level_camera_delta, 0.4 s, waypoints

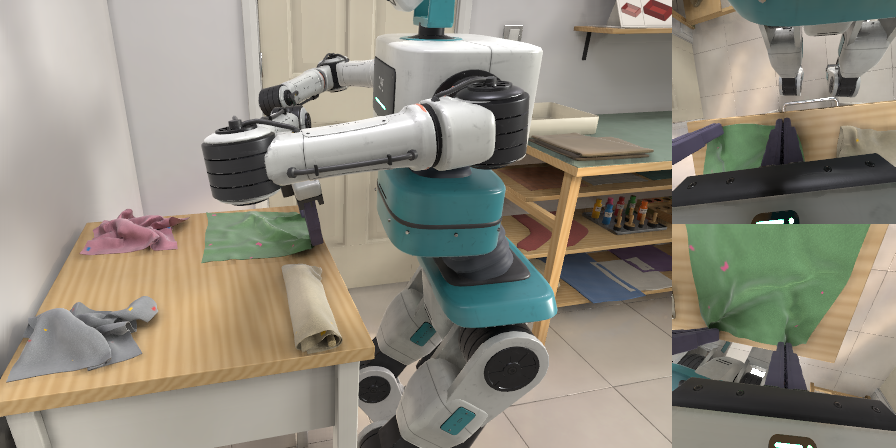R -70 447 1061, 24 96 -13, -19 17 97, 2. L -39 446 918, 16 96 21, 25 17 -95, 2. Base. Camera 1270, 0 41 91, 100 0 0

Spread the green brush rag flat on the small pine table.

R499502499500501501498 L501503498500500502498 B500500500
